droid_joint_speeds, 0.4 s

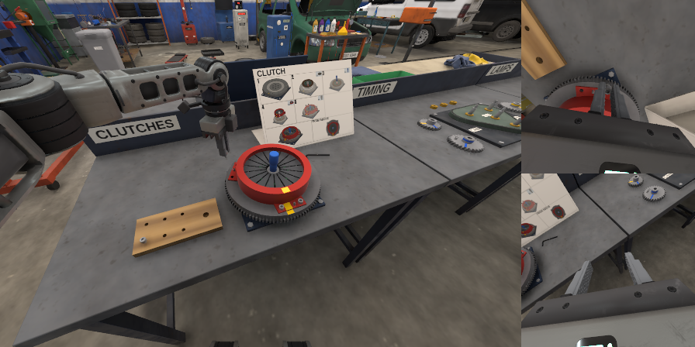R joints 96 123 -83 120 -89 52 3, 344 -531 228, 76 -7 -64, -9 -100 0, 60. L joints 94 17 -96 61 -84 87 117, 563 109 111, 0 0 -100, 96 -28 0, 11. Torso joints 422. Base. Head 0 44. Camera 122 0 439, 72 0 -70, 0 -100 0

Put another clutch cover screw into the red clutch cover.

[0.00, 0.00, 0.00, 0.00, 0.00, 0.00, 0.00, 0.46, -0.06, -0.15, -0.02, 0.00, -0.02, -0.05, 0.18, 1.00, 0.000, 0.000, 0.000, 0.000, 0.00, 0.00]
